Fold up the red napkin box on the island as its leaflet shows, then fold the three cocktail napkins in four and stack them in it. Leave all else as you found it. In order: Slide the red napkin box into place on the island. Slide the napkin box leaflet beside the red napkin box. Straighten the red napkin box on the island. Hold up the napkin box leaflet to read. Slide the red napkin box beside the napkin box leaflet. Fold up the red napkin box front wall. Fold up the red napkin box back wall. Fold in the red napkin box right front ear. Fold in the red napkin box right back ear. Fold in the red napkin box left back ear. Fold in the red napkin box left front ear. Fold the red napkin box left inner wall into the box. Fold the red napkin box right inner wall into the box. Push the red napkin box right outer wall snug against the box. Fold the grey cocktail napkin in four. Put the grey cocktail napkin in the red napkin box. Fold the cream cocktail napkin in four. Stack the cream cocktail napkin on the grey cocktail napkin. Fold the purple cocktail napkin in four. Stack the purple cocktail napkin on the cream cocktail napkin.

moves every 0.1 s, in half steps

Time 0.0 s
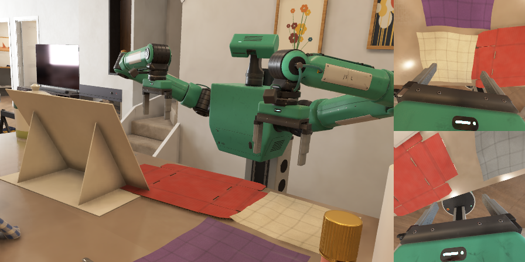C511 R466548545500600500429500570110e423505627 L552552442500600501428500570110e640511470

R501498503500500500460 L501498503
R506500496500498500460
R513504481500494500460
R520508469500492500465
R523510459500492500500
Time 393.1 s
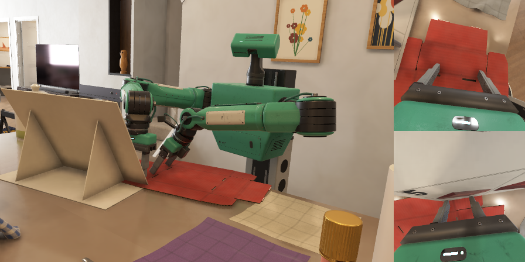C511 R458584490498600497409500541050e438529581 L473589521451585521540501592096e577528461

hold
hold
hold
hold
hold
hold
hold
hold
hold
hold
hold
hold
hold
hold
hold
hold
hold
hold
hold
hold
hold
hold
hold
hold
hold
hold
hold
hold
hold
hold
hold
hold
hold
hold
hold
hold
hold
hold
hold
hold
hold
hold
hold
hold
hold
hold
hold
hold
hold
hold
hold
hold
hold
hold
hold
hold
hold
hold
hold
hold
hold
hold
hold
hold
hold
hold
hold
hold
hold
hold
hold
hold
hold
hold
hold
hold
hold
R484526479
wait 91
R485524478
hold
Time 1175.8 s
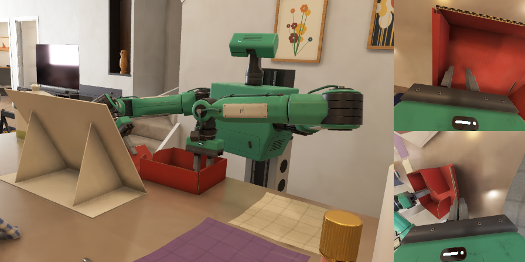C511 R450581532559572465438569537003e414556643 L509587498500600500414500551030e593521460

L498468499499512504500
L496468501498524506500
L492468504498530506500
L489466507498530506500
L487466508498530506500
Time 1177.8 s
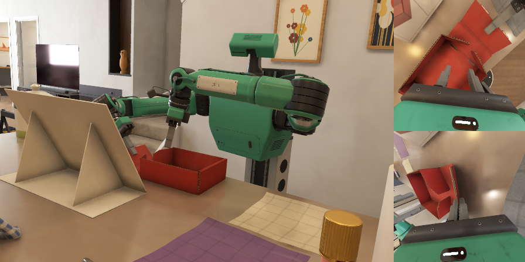C511 R450581531559572465438569537003e414556643 L478565513480598506501494600044e571517466

L462500524499530508500
L464502523499530508500e466510511
L465506521499528508500
L467508522498530506500
L469510521498530506500
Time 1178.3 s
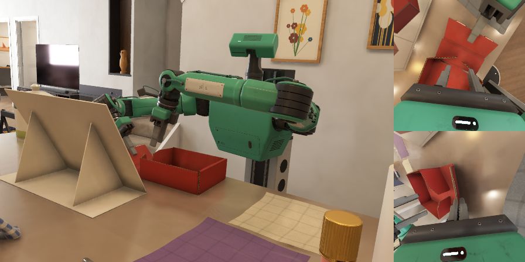C511 R450581532559572465438569537003e414556643 L468567519476596511529496596044e562520468

L474512518499530508500
L480518514499528508500
L485522512498528506500
L490522509499518504500
L494522506
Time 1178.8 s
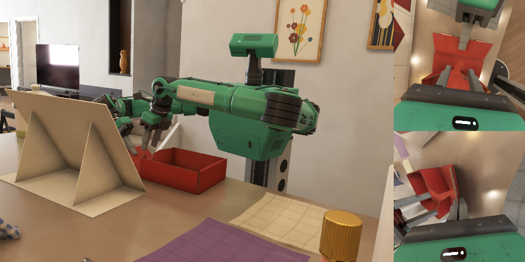C511 R450581532559572465438569537003e414556643 L462572523474595516551499586044e557526469

L499522504e496508501
L499520502
L501516503
L501514503
L502508501
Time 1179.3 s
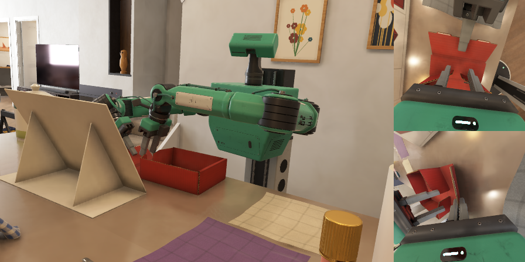C511 R450581532559572465438569537003e414556643 L461577523474595516551499586044e556527469

hold
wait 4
L504498499
hold
hold
hold
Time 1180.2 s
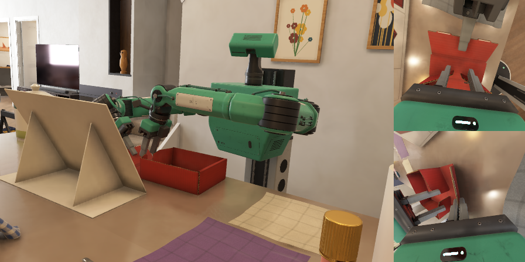C511 R450581532559572465438569537003e414556643 L461578523474595516551499586044e557528469

L503504499501498503500
L503510497501496504500
L506514496501498504500
L510514495502500505500
L513514494504500506500
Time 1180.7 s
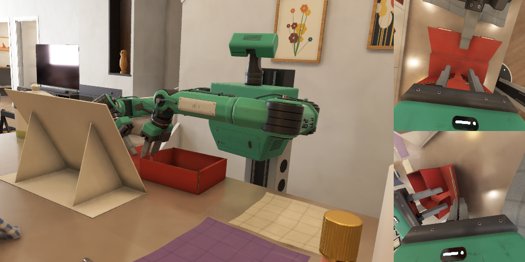C511 R450581532559572465438569537003e414556643 L462581522470594517550500587044e559530468

L515512493504498508500
L518508492505500510500
L520506490505500510497
L522506491506500508500
L520504490506500508497
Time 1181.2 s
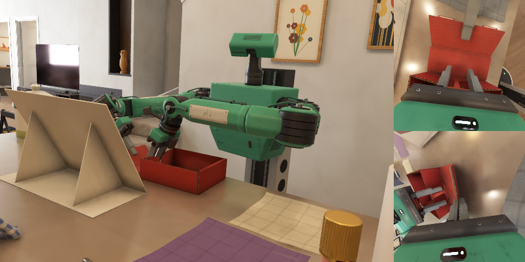C511 R450581532559572465438569537003e414556643 L467583520463590521549500587038e567535464

L520504490507500511500
L520506490507500511495
L518508492507500511500
L518508492507500511496
L518510492505500510500
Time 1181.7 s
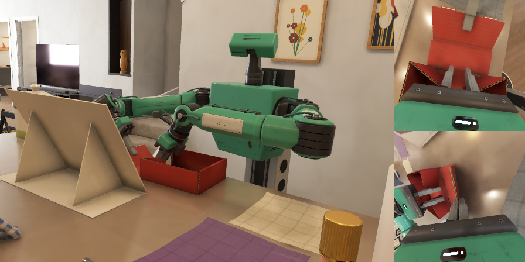C511 R450581531559572465438569537003e414556643 L471585517454585526549500587029e578540460

L515510493506500508500e530514494
L513508494504500508497
L512508496504500506500
L509504499
hold
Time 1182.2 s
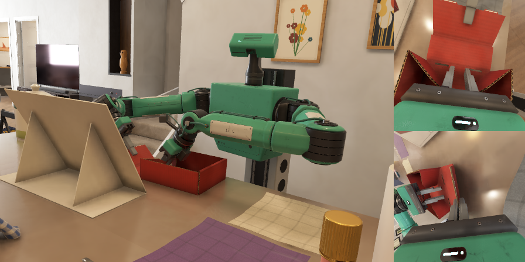C511 R450581531559572465438569537003e414556643 L474588516450582528549500587026e584543459

hold
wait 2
L502500501
L502508501
L502514501
L502514501
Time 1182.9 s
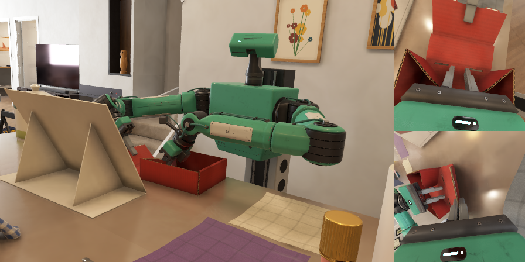C511 R450581531559572465438569537003e414556643 L474589516450582528549500587025e584544459

L500514500
L500516500
hold
hold
L500518500
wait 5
R504492501501500503500
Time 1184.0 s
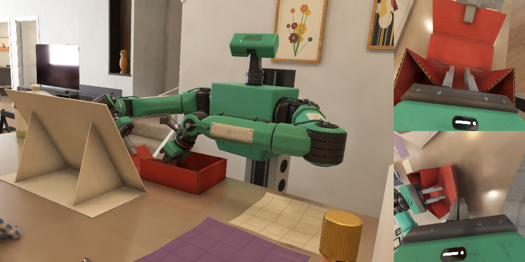C511 R450581531559572465438569537003e414556642 L474589516449581529549500587025e585544459

R506484500502500505500
R506480500504498508500
R507478498504498508500
R509476499506500508500
R511474498506500508500
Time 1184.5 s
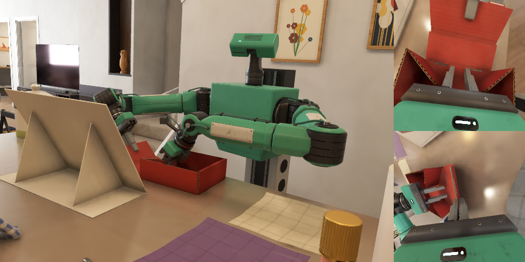C511 R451576531554578468433563539003e414551639 L474589516449581529549500587025e585544459

R512474496505500510500
R515472495507498511500
R517472493508498513500
R520474492509500516500
R522474491509500516500
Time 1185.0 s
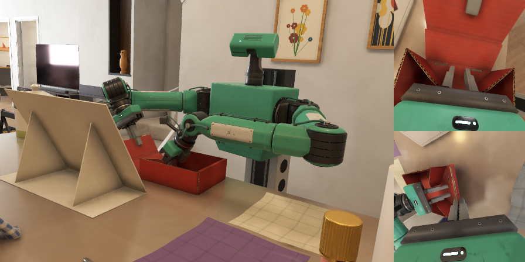C511 R455571529544586474426551544003e414544632 L474589516449581529549500587025e585544459

R525474490509498516500
R527476489510498519500
R528478487512500521500
R531480485513500522500
R533482486513500522500
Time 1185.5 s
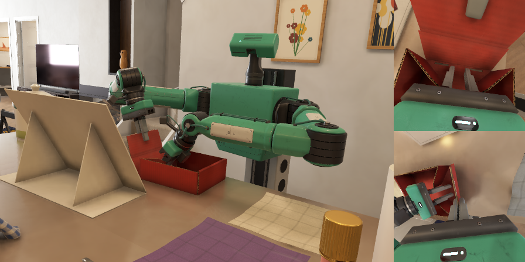C511 R460565525527595484418531548003e417534620 L474589516449581529549500587025e585544459

R533486484513498522500e522454444
R533488486513498522500
R533492486513500522500
R533494486512500521500
R530496487510498519500
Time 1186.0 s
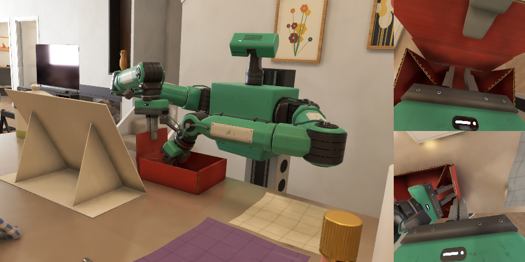C511 R468563521506600496414507551003e424522605 L474589516449581529549500587025e584544459

R527498490509498516500
R518500496506500508500
hold
hold
hold
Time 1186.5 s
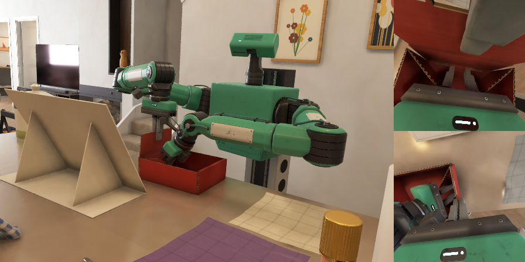C511 R470562519498600501414498551003e427519599 L474589516449581529549500587025e585544459

R494500504496498492490
R483502505495498485500
R476502508492498482500
R473504510490498480500 L502516501
R473506511488500479500 L502518501499500497500
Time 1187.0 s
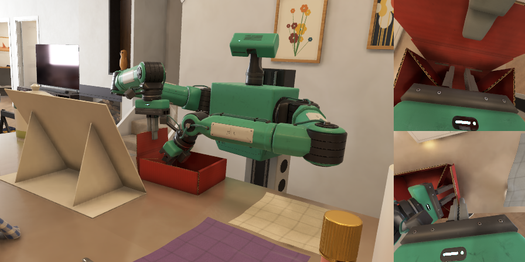C511 R466563521508599495414510550002e423524607 L474589516449581529549500587025e585544459

R474508514490500480500
R474510512490500480500
R476510513490500480500
R477512511492500482500
R480510510493498485500
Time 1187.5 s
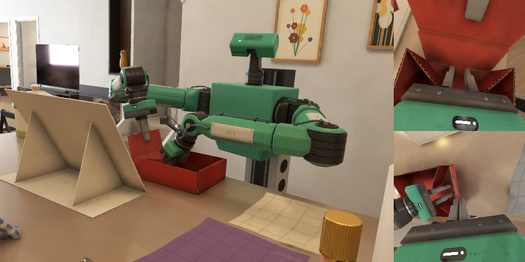C511 R460565525525596485417529548002e417533619 L474589516449581529549500587025e585545459

R482510508494498487500
R485510507494500487511
R490506505496500488500
R492504506497500490500
R494496506498500495500
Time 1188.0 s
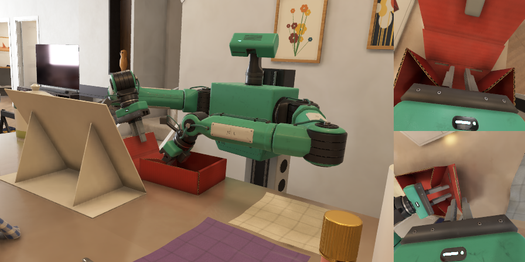C511 R456568527535592480421540546013e415538625 L474589516449581529549500587025e585545459

R492486506498498495500
R489474507
R487466508
R483464511498500499500e499484508
R483468511499500497500e499484515
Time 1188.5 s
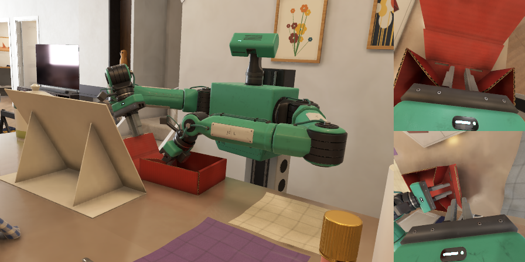C511 R453561529537590479422543545013e415537628 L474589516449581529549500587025e585544459

R489480507e499494508
hold
R503498499500500500500
R502500501
hold
hold
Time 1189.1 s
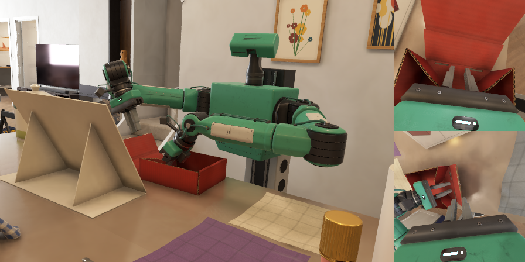C511 R452559530538590479422544545013e415535629 L474589516449581529549500587025e585545459

hold
hold
R499498502
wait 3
R499500502498502499500 L504512501496502492500
R496500505496502499503 L504508501494502487500
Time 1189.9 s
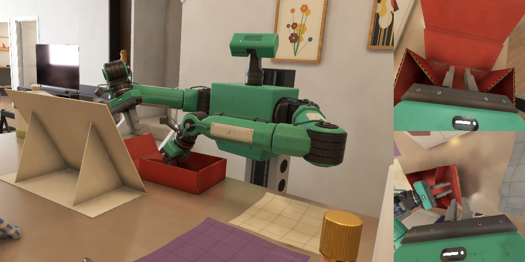C511 R451559530538590478422544545013e415536630 L474589516450582529549500587025e584544459

R493500508497502497500 L504500501493502485500
R493500508 L506494500492502487497
R491500507497500497500 L506488500492500487500
R490500509498500495505 L510482497490500486500
R488504510498500495500 L512482496489500483500
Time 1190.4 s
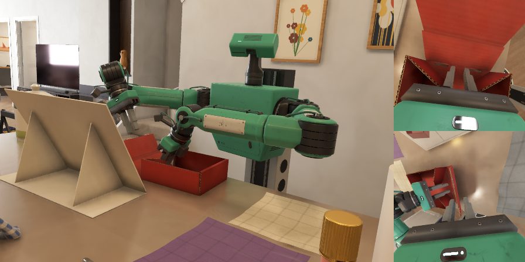C511 R448559532541588476424548545021e414538634 L475587515461589523550499587022e579538460

R488506510498500495506 L517486493488500479497
R488508509496500494500 L520490490487500478500
R488510509496500494507 L524494487487500478500
R488512510496500494500 L526496486488500481500
R488514510496500494507 L529496485490500481504
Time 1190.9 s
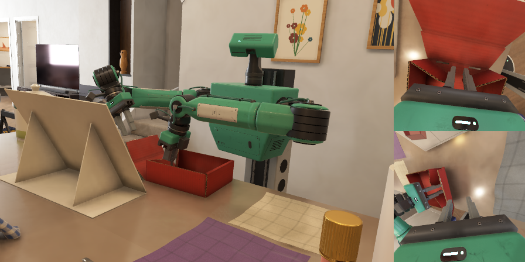C511 R445562534546585473427553543034e413541638 L480585512479597513550500587019e574531462

R490516509496500492500 L531496484491500484500e499482502
R491518507496500492507 L534496482492500487506e506482500
R494518504496500492500 L534496482493500489500e513484498
R496518505494500494504 L536498481495500490506
R499518504494500494500 L537498479494500492500
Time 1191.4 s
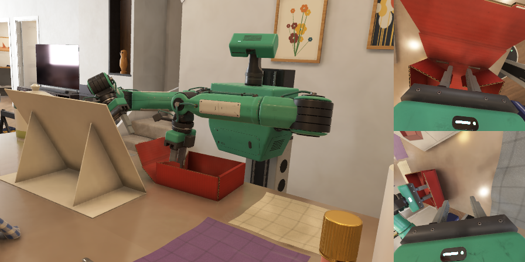C511 R442567536552580470431560541052e413546643 L488584508490599506550499587034e576527462

R502516501496500492503 L540498478494500492506
R505514498496500492500 L537498479494500492500
R507514498496500494500e501508504 L536500481494500492506
R507512498496500494500 L534500482496500492500
R507508498498500495500 L533502484496500492504
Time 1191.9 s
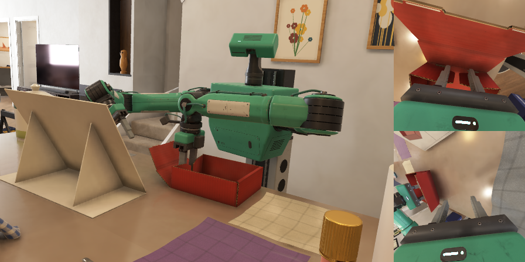C511 R442571536557575467435566538055e413549645 L497584502498600502550500587046e582525461

R508508496498500495500 L529504485496500494500
R508506496497500497500 L526506486498500495500
L524508487
R504500501 L520510490499500497500
L515512493
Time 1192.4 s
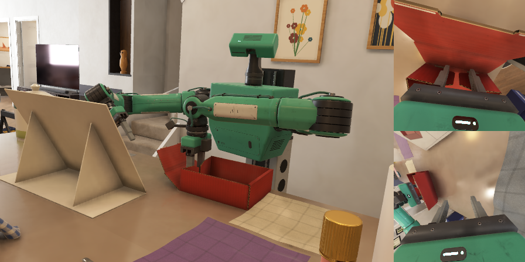C511 R444572535559573465437568537055e414551645 L504586499502600500550499587050e587526460

L510512497
hold
L504502499
hold
R502498501
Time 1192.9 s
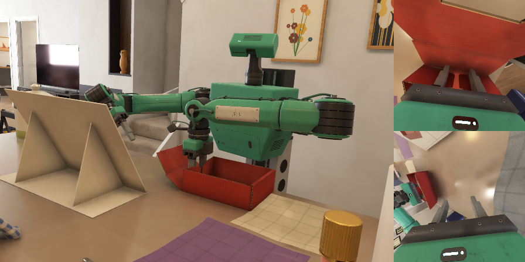C511 R444572535559573465437568537055e414551645 L505588498502600500550499587050e588527459

hold
hold
hold
R504498501
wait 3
L501504503501500503500
L499512502501500504500
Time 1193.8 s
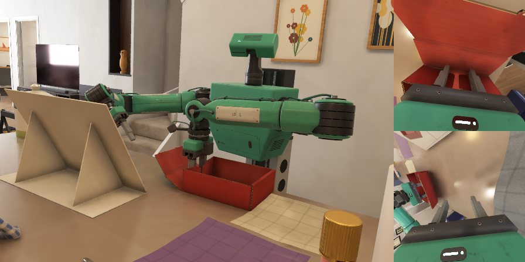C511 R444572535559573465437568537055e414551645 L505588498501600500550499587049e588528459

L502518501501500504500
L503518499
L503516499
L503516499
L503520499
R501498498
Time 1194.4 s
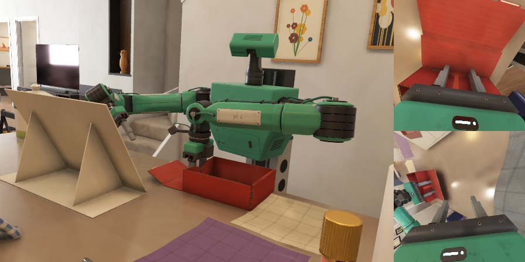C511 R444572535559573465437568537055e414551645 L505590498500600500550500587049e589529459

L503522499
hold
L503524499
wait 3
R516498497501504498496
R532496492501508498491
R539496486500508500500
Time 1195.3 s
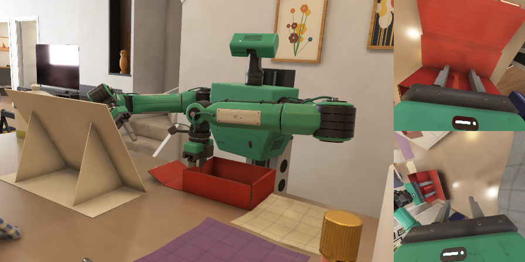C511 R447572535558573464438569539046e414551645 L505590498500600500550500587049e589529459

R539496480500504500495
R539498474
R542496471502500501493
R545498469
R547498468499500502491
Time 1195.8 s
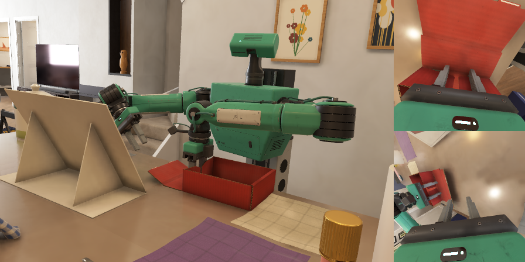C511 R458571528557573463439568540034e414551638 L505590498500600500550500587049e589529459

R547500468499500502500e503494461
R549502469501500503489e504492459
R549506469e505492455
R547510470501500503493e507496456
R545514469501500503500
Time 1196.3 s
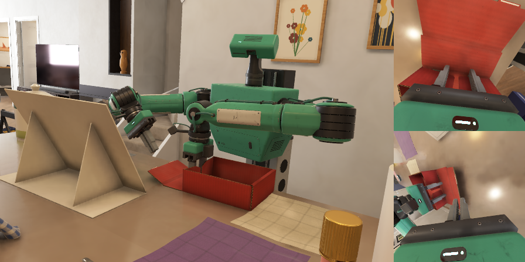C511 R470573520556575464437566541005e415550627 L505590498500600500550500587049e589530459

R542518471503500503495 L503522499
R536526477
R530528481501500503500 L503524499
R522532487
R514536490
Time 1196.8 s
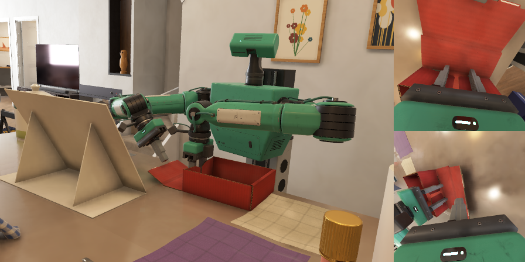C511 R479580514554577465436564542000e417552619 L505590498500600500550500587049e589529459

R508534494
R505528498
R503518499
hold
hold
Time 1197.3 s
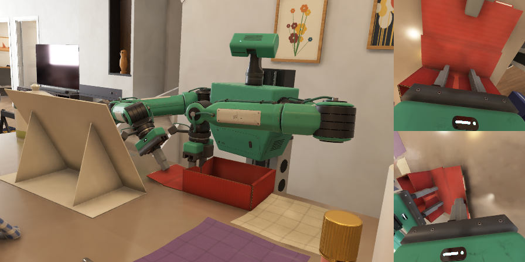C511 R480586514554577465436564542000e418555618 L505590498500600500550500587049e589529459

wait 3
R501502498
hold
hold
R501500498
hold
hold
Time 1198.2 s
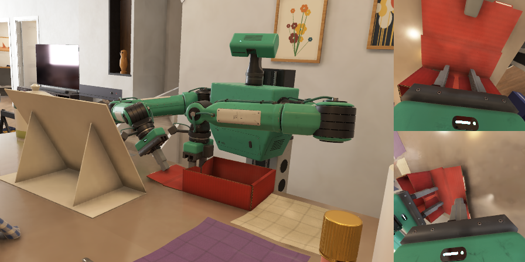C511 R480586513554577465436564542000e418555618 L505590498500600500550500587049e589529459

R501506498
R501510498
R501512498
hold
R502504501
